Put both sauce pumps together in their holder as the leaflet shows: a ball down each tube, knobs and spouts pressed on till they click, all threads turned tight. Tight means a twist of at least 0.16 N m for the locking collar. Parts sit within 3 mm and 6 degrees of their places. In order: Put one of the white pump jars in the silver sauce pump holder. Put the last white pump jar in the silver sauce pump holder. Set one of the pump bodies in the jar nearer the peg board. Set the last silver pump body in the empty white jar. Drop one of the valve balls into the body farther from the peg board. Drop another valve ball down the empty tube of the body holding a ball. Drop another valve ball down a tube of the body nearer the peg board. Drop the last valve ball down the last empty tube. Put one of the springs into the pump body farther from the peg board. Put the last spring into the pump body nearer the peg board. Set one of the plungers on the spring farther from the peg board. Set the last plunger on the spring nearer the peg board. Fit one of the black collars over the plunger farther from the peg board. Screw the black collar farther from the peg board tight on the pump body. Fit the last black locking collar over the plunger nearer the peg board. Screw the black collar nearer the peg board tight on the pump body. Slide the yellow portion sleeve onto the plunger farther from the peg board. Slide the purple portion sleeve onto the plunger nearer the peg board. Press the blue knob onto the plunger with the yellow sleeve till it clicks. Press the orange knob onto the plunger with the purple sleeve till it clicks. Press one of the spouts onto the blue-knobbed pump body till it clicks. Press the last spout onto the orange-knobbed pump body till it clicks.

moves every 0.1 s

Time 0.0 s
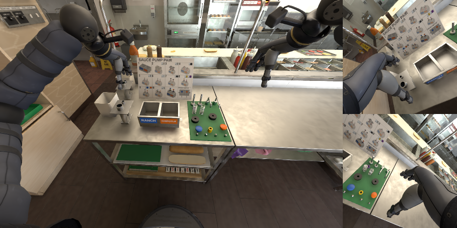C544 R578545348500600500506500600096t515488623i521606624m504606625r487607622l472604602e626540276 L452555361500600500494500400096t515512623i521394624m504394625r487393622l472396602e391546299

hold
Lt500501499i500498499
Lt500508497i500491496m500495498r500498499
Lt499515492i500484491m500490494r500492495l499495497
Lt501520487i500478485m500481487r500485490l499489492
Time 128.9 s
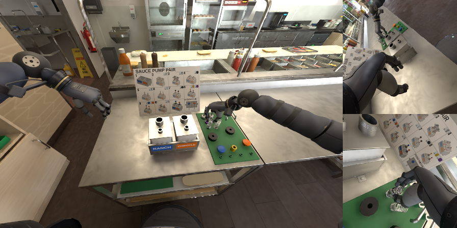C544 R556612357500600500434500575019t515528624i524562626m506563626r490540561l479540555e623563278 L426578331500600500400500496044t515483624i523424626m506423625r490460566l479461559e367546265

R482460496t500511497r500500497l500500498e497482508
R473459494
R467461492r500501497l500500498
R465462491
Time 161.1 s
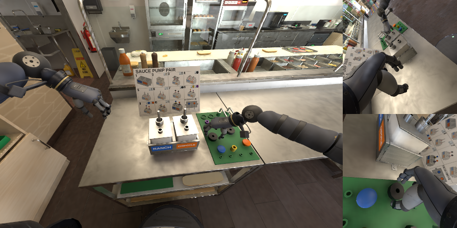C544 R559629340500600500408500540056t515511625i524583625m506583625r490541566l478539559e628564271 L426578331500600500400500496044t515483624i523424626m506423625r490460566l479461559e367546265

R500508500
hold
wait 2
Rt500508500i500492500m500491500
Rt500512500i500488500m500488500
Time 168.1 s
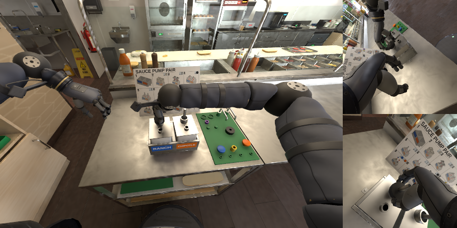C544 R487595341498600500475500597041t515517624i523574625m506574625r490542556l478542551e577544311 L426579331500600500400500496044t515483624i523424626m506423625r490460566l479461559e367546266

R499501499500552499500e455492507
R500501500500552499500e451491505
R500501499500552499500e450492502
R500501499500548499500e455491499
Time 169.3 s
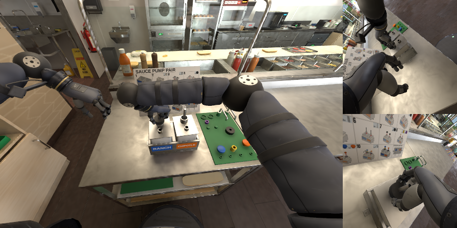C544 R487595341499600501575500566043t515517624i524574625m507575625r490543555l478542550e547540312 L426579331500600500400500496044t515483624i523424626m506423625r490460566l479461559e367546265

R500499500498503499500t500499500i500501500m499501500
R500499500499503500500t500498500i500503500m499502500
R500500499500502500500t501497500i500504500m500503500
R501500499500500500500t501496500i500504500m500504500r500499502l500499501
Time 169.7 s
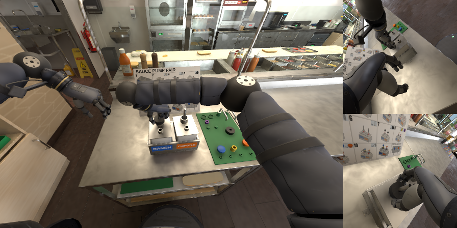C544 R487595341500600500578500563049t515514624i524578625m506578626r490543555l478542550e546540312 L426579331500600500400500496044t515483624i523424626m506423625r490460566l479461559e367546265

R501500500500494500500t500498500r500498504l500499503
R500500501500485500500r500497505
R500499500500474500500t500501500r500498506l501498506
R501499500500461500500r500499504l501499504e534492501
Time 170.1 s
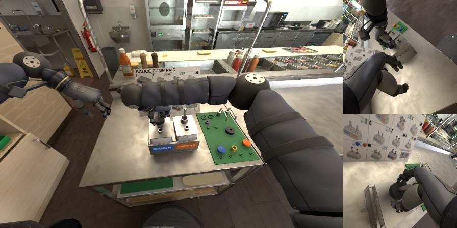C544 R487595341500600499555500584052t515513624i524580625m506580626r490540562l478540555e551539312 L426579331500600500400500496044t515483624i523424626m506423625r490460566l479461559e368546265

R502500500500452500500t500501500m501499500l500500502
R502500500500449501500t500501500r500500502l500500502e547494497
R501500500500449501500r500500502l501499502
R500499499500449501500r500500502l501499503
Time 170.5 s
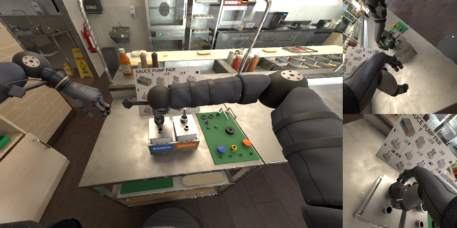C544 R487595341501600500481500598051t515513624i524580625m507580626r490540564l479539558e570537311 L426578331500600500400500496044t515483624i523424626m506423625r490460566l479461559e367546265

R500500499500450501500r500500502
R500500500500454501500e530507493
R501500501500457501500e523500493
R501499501500459501500
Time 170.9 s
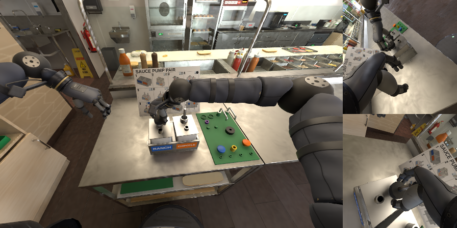C544 R487595341501600500422501563051t515514624i524580625m507580626r490540566l479539559e583539308 L426578331500600500400500496044t515483624i523424626m506423625r490460566l479461559e367546265

R500499501500461501500
R500500501499462500500
R500500501499462500500e492516504
R500500501500461501500
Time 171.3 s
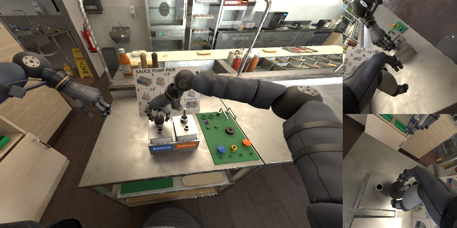C544 R487595341501600499401501517051t515514624i524580625m507579626r490540566l479539559e584546309 L426578331500600500400500496044t515483624i523424626m506423625r490460566l479461559e367546265

R500500501501458501500
R500501500500453500500
R500500500500450499500e456507509
R499500500500449500500
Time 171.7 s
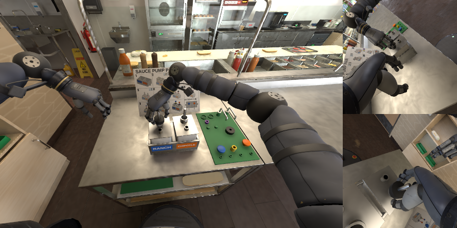C544 R487594341500600500419500441051t515514624i524580625m507579626r490540566l479539559e570553312 L426578331500600500400500496044t515483624i523424626m506423625r490460566l479461559e367546265

R499500500500455500500
R500500499500466499500e461492501
R501500500501479499500
R501499500
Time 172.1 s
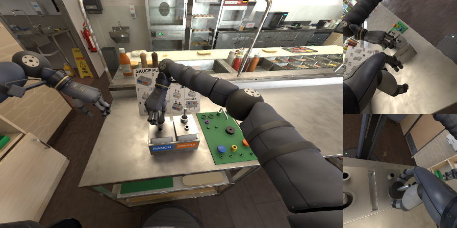C544 R487594341499600500452499412051t515514624i524580625m507579626r490540566l479539559e554551313 L426578331500600500400500496044t515483624i523424626m506423625r490460566l479461559e368546266

R501500500
hold
hold
hold
R500500500500501500500t500505500i500495500m500494500
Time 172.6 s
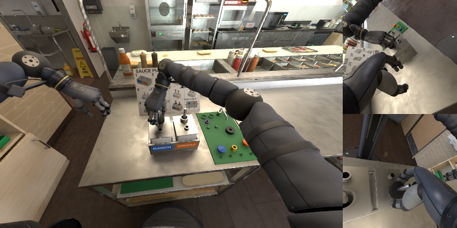C544 R487594341500600500452500412051t515514624i524580625m507579626r490540566l479539559e554550313 L426578331500600500400500496044t515483624i523424626m506423625r490460566l479461559e368546266

R500500500500502500500
R500500500500503500500t500505500i500495500
R501500500500505500500t500501500i500499500m499498499
R501500500500513500500t501511498i499495499m499494498r500500499l500501499
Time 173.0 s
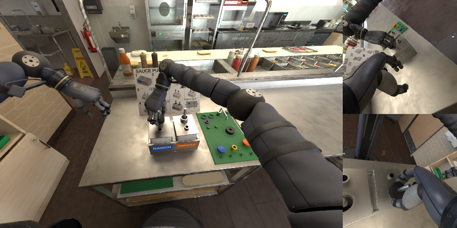C544 R487594341500600500445500416045t515516624i524577626m506577626r490540566l479539559e555551313 L426578331500600500400500496044t515483624i523424626m506423625r490460566l479461559e368546266

R501500501500523500500t502522495i498490498m499489496r500500497l500500497e527498500
R501500501500535500500t503529492i498486497m500485495l501500497
R501500500501545500500t502527493i498486497r500500497l501500497
R501500499501549500500t502528493i498484497m500484496r500500497l501501497e548493492
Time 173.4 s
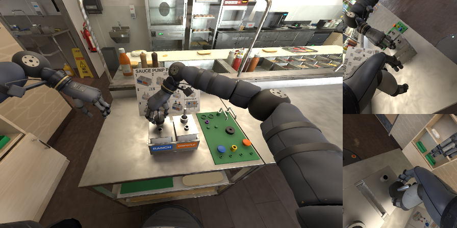C544 R487595341501600500409501459042t515519624i524576625m506576625r490540563l479539556e571550312 L426578331500600500400500496044t515483624i523424626m506423625r490460566l479461559e367546266

R501500499500549501500e542484490
R501500500500545501500i498485497r500500497l500500498e531472490
R501500500500541501500t503527493i498486497m500486496r500500497l500500498
R500500500500538500500t503524495i498488498m500487497l500500498e508462492
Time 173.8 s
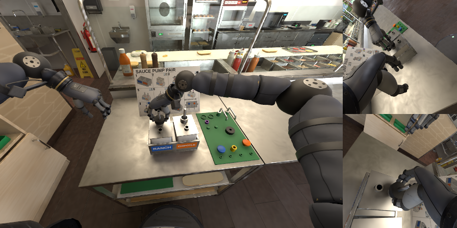C544 R487595341500600500403500525042t514518624i524575625m506575625r490540559l479540553e584540308 L426579331500600500400500496044t515483624i523424626m506423625r490460566l479461559e367546265

R500500499500536500500t503523495m500488497r500501498l500501498
R500500499500535500500t503522495i498489498r500501498e495474496
R500500499500537500500t503521496m500489497e495500502
R500500499500540500500t503520496i499490498r499501499l500501499e489515507
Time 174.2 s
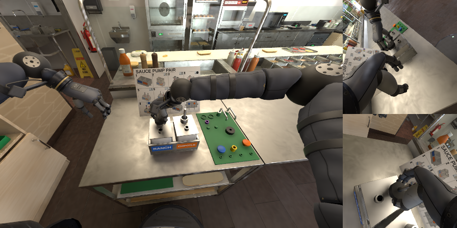C544 R487595341500600500431500572042t514518624i524575625m506576626r490541557l479541552e583531307 L426579331500600500400500496044t515483624i523424626m506423625r490460566l479461559e368546266

R500500500500544500500t503521496i499489498
R499500500500548500500
R499500500500550499500t503522495r500502499e459493507
R499500500500550499500
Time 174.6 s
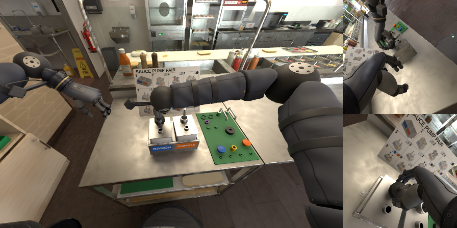C544 R487595341499600500496500600042t514518624i524575625m506575625r490542556l478541551e571532310 L426579331500600500400500496044t515483624i523424626m506423625r490460566l479461559e367546266

R499500500500550499500e452499504
R499500500500550499500 L500500500
R499500500500547499500e459519503
R499500499500538499500
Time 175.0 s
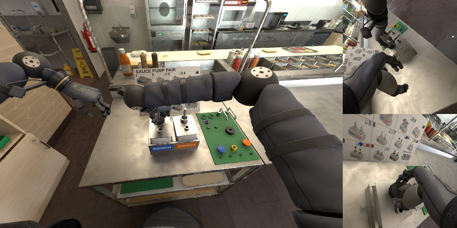C544 R487595341500600501562500578042t514518624i524575625m506575625r490543556l478541551e552535312 L426578331500600500400500496044t515483624i523424626m506423625r490460566l479461559e368546265

R500500499499527499500
R501500499499514500500t504523495i498488498m500488497
hold
R500500499
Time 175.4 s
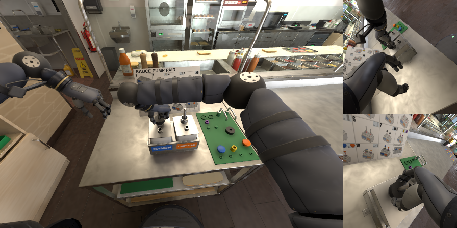C544 R487595341500600500575500566042t515518624i524575625m506575625r490543556l478541551e547538312 L426578331500600500400500496044t515483624i523424626m506423625r490460566l479461559e368546265

R500500499
hold
hold
R500500498
hold
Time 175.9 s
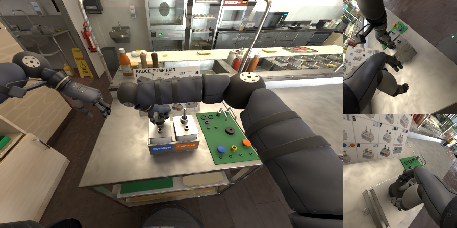C544 R487595341500600500575500566042t516518624i524575625m506575626r490543556l478541551e547538312 L426579331500600500400500496044t515483624i523424626m506423625r490460566l479461559e367546265

hold
Rt501521495i498489498m500489497
R500500499500501500500t500510498i499495499m500495498
R499500500500503500500t500499500i500501500m500500501
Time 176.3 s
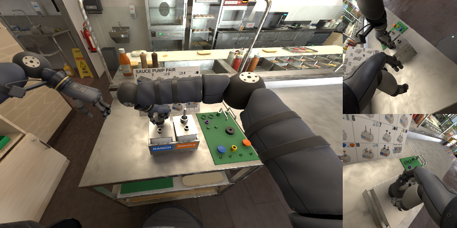C544 R487595341500600500576500565043t516518624i524576625m506576625r490543556l478541551e547538312 L426579331500600500400500496044t515483624i523424626m506423625r490460566l479461559e367546265

R499500500500504500500t500498500i500502500m500502500
R499500499500501500500t501497500i500503500m500502500
R500500499500491500500t501496500i500503500m500503499
R500500500500478500500i500503500
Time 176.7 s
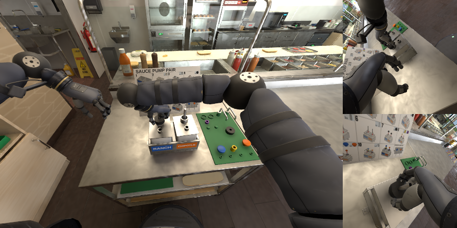C544 R487595340500600500570500571050t516514624i524580625m506579625r490543556l478541551e547538312 L426579331500600500400500496044t515483624i523424626m506423625r490460566l479461559e368546265

R501500500500464500500t500498500m500502500
R501500500500454500500i500501500m500501500r500500501l500500501
R501499500500450500500i500499500r500498504l500500503e546504500
R501499500500449501500t499500500i499499500r500499503l500499503
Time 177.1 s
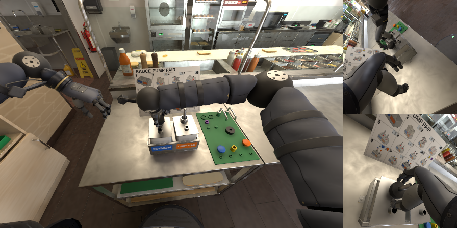C544 R487595341501600500508500600052t516513624i524581625m506581625r490542558l478541553e562537312 L426578331500600500400500496044t515483624i523424626m506423625r490460566l479461559e367546265

R501500500500449501500m500499500r500498506l501498506
R501500500500449500500t499501500l500499503
R501500500500451500500r500500504l500500503e536507492
R500500501500454501500r500500502l500500502
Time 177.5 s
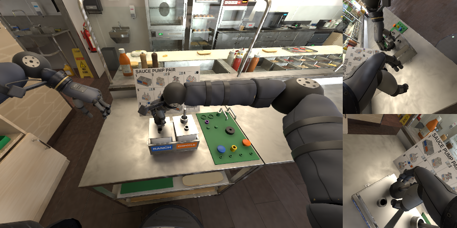C544 R487595340502600500437501578051t515514624i523580625m506580625r490541563l478540557e580541309 L426578331500600500400500496044t515483624i523424626m506423625r490460566l479461559e367546265

R500499501499457501500r500500502 L500500500
R500499501499460501500r500500502
R501500501500461501500r500500502l501500501
R501500501500460501500e495516502 Le500500500
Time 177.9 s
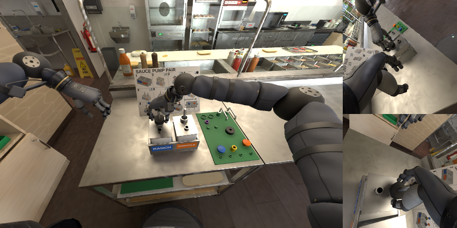C544 R487595341501600500404501526051t515514624i523580625m506580625r490541566l479540559e585546308 L426578331500600500400500496044t515483624i523424626m506423625r490460566l479461559e367546265

R500500501500459501500
R499500500500456500500l500499501e477516507
R500501500500452500500
R500500500500449500500
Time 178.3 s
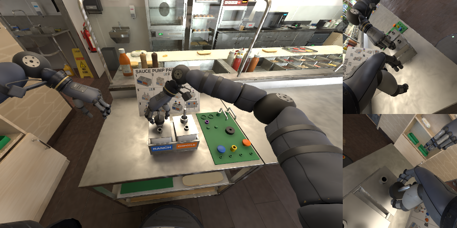C544 R487595341500600500409500459051t515514624i523580625m506580625r490541566l479539560e576553311 L426578331500600500400500496044t515483624i523424626m506423625r490460566l479461559e367546265

R500500500500448500500e448501508
R499500500500455500500
R499500500500466499500e460491501
R501500500500479499500
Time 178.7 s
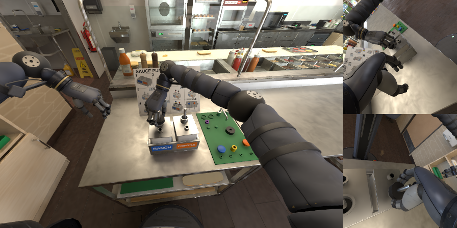C544 R487595341499600499449499414051t515514624i523580625m506580625r490541566l479539560e556552313 L426578331500600500400500496044t515483624i523424626m506423625r490460566l479461559e368546265

R501499500501491499500
hold
hold
hold
hold
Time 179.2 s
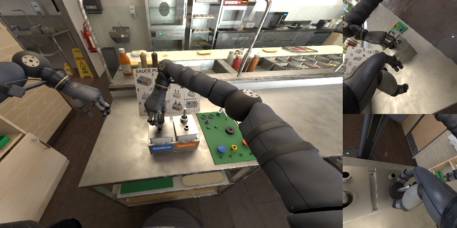C544 R487595341500600500452500412051t515514624i523580625m506580625r490541566l479539560e553551313 L426578331500600500400500496044t515483624i523424626m506423625r490460566l479461559e368546265

hold
R501500501
hold
R500500500
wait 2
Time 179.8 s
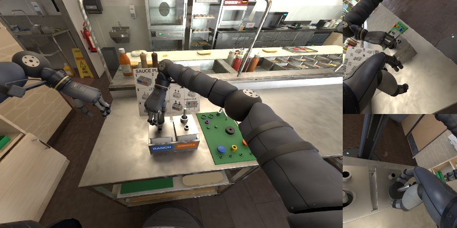C544 R487595341500600500452500412051t515514624i523580625m506580625r490541566l479539560e553551313 L426578331500600500400500496044t515483624i523424626m506423625r490460566l479461559e368546265

R500500500500502500500t500505500i500495500m500495500
R500500500500503500500e504496500
R501500500500503500500t500505500i500495500m500495500e506493500
R501500500500505500500t500501500i500499500m500499500e506498500
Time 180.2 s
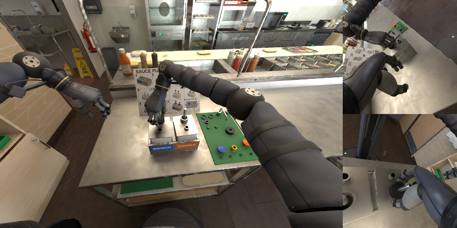C544 R487595341500600500448500414045t514516624i524576626m506576626r490541566l479539560e554550313 L426578331500600500400500496044t515483624i523424626m506423625r490460566l479461559e368546265

R500500500500513500500t501511498i500495499m500495498r500500498l500501498e515502500
R501500500500522500500t503522496i499490498m500490497r500500497l501500497
R501500500500535500500t504529493i499486497m500487496
R501500499500545500500r500500497l501501497e549496495
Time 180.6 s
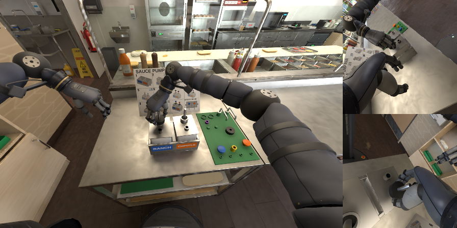C544 R487596341501600500418501443041t514518624i524575625m506575625r490540563l479539557e565551313 L426579331500600500400500496044t515483624i523424626m506423625r490460566l479461559e368546265

R502500498500549501500t504529492i498484497m500485496r500500497l501500497
R501500498500549501500
R500500499500545501500t504528493i498485497m500486496r500500497l500500498e531476490
R500500499500541501500t504527493l500500498
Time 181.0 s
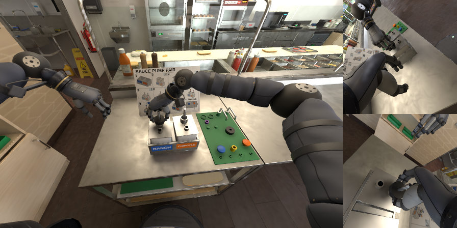C544 R487596341500600500401500510041t514519624i524575625m506574625r490540560l479539554e582544309 L426578331500600500400500496044t515483624i523424626m506423625r490460566l479461559e367546265

R500500499500538500500t504524495i499487498m500488497r500501497l500500498
R500500499500536500500t504522495i499489498m500489497l500501498
R500500498500535500500t504520495m500490497r500501498e495476497
R499500498500537500500t504519496i498490498m499491497r499501498e493499502
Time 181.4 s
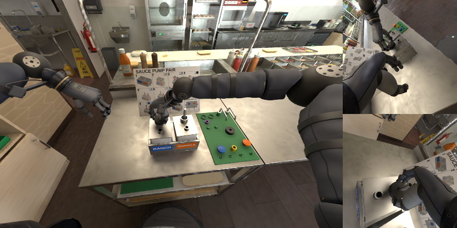C544 R487596341500600499421501561041t514518624i524575625m506575625r490541557l479540552e584532307 L426579331500600500400500496044t515483624i523424626m506423625r490460566l479461559e367546265

R499500499501541499500t504518496l500501499e489512506
R499500500501545499500t504522495i498489498m500490497r499501499
R499500500501549500500t503524495i499488498m500489497r500501499l500501499
R498500500501550500500t503526494i499487497m500488497
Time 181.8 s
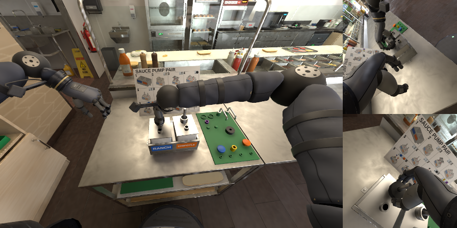C544 R487595341499600499479500598041t515518624i524575625m506574625r490542556l478541551e575533310 L426578331500600500400500496044t515483624i523424626m506423625r490460566l479461559e367546266

R498500501500550499500e453495506
R499500501500550499500
R498499501501551499500m500489497r500501500e453511504
R498499501500547499500
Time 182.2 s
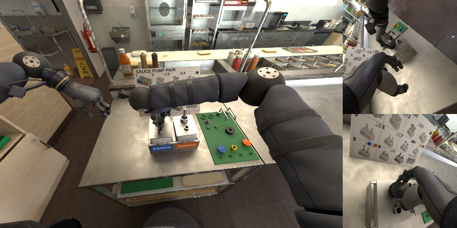C544 R487596341499600500552501586041t515518624i524575625m506574625r490543556l478542551e556535312 L426579331500600500400500496044t515483624i523424626m506423625r490460566l479461559e368546265

R500500500500537499500t504524495i498488498e469514500
R500500499500524499500
R500499500500512499500
hold
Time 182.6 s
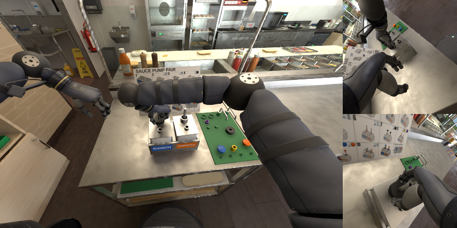C544 R487595341499600500575501566041t516518624i523575625m506574625r490543556l478542551e547539312 L426578331500600500400500496044t515483624i523424626m506423625r490460566l479461559e368546265

Rt502523495i499488498m500490497
Rt502522495
hold
Rt502519496i499490498m500492498
R499499500500501500500t501508499i500496499m500497499
R499499500500503500500t500499500i500501500m500501500
R499499500500503500500t500498500i500502500m500502500
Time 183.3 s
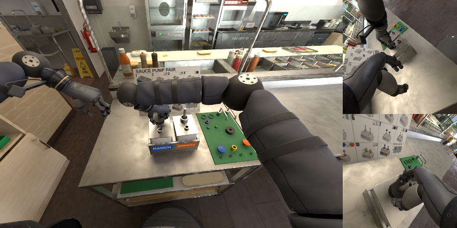C544 R487595341500600500576500565043t515517624i524576625m505575625r490543556l478542551e546539312 L426578331500600500400500496044t515483624i523424626m506423625r490460566l479461559e367546265

R499500500500502500500t501497500i500503500m500503500
R499500500500493500500t501496500i500504500m500503500
R500500500500481499500
R501500500500467500500t500498500i500501500m500502500
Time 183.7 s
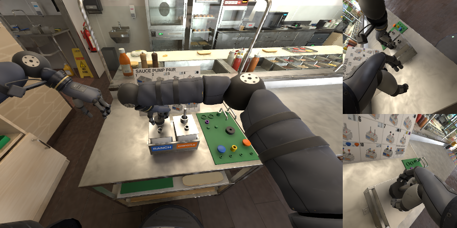C544 R487595341500600500568500573051t516513624i524580625m505579625r490543556l478542551e549538312 L426578331500600500400500496044t515483624i523424626m506423625r490460566l479461559e368546265

R501500500500456500500m500501500
R501499500500450500500r500499501l500499501e544492499
R501499500500449501500r500500503
R501500499500449501500t500501500m501500500r500499505l500499504
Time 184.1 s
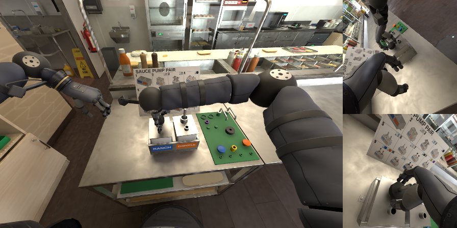C544 R487595341500600500502500600052t515512624i524580625m505580626r490543557l478541551e566536312 L426578331500600500400500496044t515483624i523424626m506423625r490460566l479461559e367546265

R501501499500449500500r500497505l501499503e544506493
R501500500500452500500r500498506l501499506
R500500500499455501500r500500503e527503493
R500500501499458501500r500501503l500499504
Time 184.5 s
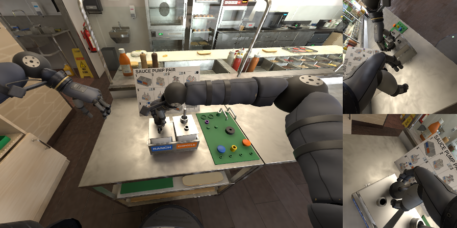C544 R487596340501600500441501580052t516513624i524580625m506580625r490540563l479540556e582538309 L426578331500600500400500496044t515483624i523424626m506423625r490460566l479461559e367546265

R500499501500461501500r500500502l500500502
R500500501499462501500
R501500501499461501500e498515502
R500500501500461501500
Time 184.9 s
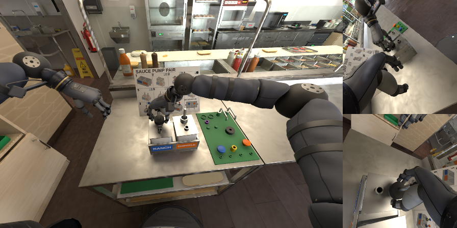C544 R487596341501600500403501525052t516513624i524580625m506580625r490541566l479539559e584544308 L426578331500600500400500496044t515483624i523424626m506423625r490460566l479461559e367546265

R500500500500459500500
R500501500500455500500e473519508
R500500500500451500500
R500500500500448500500
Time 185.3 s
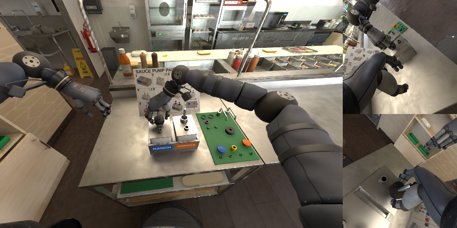C544 R487596341500600500409500459051t516513624i524580625m506580625r490541566l479539559e573552312 L426578331500600500400500496044t515483624i523424626m506423625r490460566l479461559e367546265

R499500500500450500500
R499500500500460500500e455496502
R500500499501472499500e467490501
R501499500501486499500
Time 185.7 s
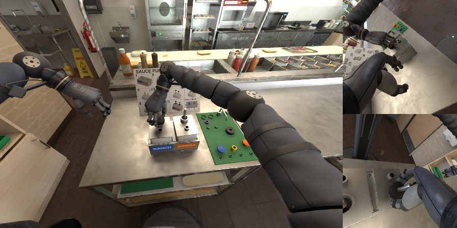C544 R487596341499600499446499416051t516513624i524580625m506580625r490541566l479539559e555552313 L426579331500600500400500496044t515483624i523424626m506423625r490460566l479461559e368546265

hold
R501501500
hold
hold
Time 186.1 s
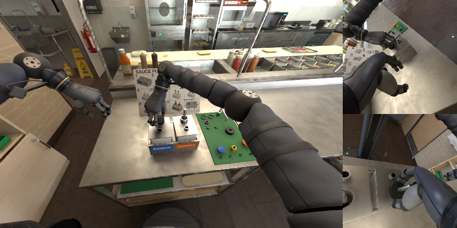C544 R487596341500600500452500412051t516513624i524580625m506580625r490541566l479539559e553552313 L426579331500600500400500496044t515483624i523424626m506423625r490460566l479461559e367546265

Rt499501500i500499500m500499500
R501500500500501500500t499509500i500491500m500490500
R501500500500503500500t500504500i500498500m500498500
R500500500500503500500t501512498i499495499m500495498r500500499l500500499
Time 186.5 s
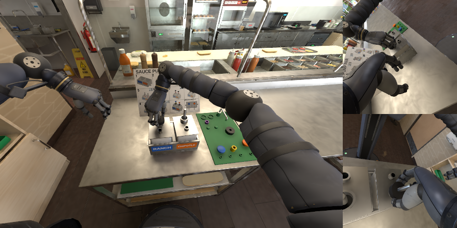C544 R487596341500600500450500414045t515516625i524576626m506577626r490541566l479539559e554552313 L426579331500600500400500496044t515483624i523424626m506423625r490460566l479461559e367546265

R500500500500505500500t502522495i499492498m500491496r500500497l500500497
R500500499500513500500t503528493i499487498m499486496l501500497
R500499499500523500500i499488498r500500497e529498499
R500499499500535500500t502528493i499486498m499485497r500500497l501501498
